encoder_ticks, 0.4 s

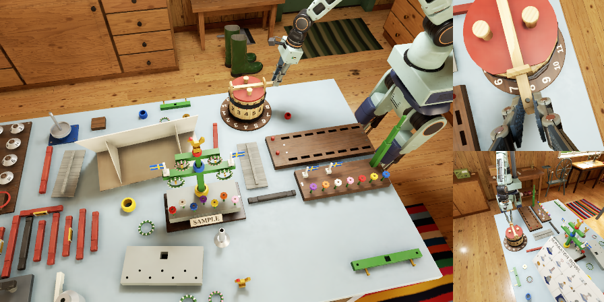R joints 7 39 -10 105 27 23 -37, 568 -130 148, 26 0 -97, -1 -100 0, 16. Torso joints 436. Base. Camera 973 871 1108, -11 -57 -81, -98 19 0
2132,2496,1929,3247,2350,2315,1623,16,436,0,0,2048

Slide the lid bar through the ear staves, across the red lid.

2120,2520,1919,3198,2343,2342,1643,12,436,0,0,2048
